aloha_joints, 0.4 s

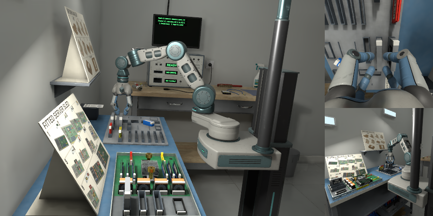R joints 65 -47 29 85 0 66 27, 542 -289 101, 0 0 -100, 69 -72 0, 39, tips 0 -29 158, 29 0 158, 0 28 157, -29 0 157. Torso joints 570. Base. Camera 513 1277 486, -12 -97 -22, -99 11 7
[1.138, -0.816, 0.502, 1.479, 0.001, 1.159, 0.480, 0.24, 0.000, -0.029, 0.158, 0.029, 0.000, 0.158, 0.000, 0.028, 0.157, -0.029, 0.000, 0.157, 0.570, 0.000, 0.000, 0.000]

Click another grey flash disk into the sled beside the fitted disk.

[1.160, -0.856, 0.460, 1.546, -0.021, 1.088, 0.508, 0.24, 0.000, -0.029, 0.158, 0.029, 0.000, 0.158, 0.000, 0.028, 0.157, -0.029, 0.000, 0.157, 0.570, 0.000, 0.000, 0.000]
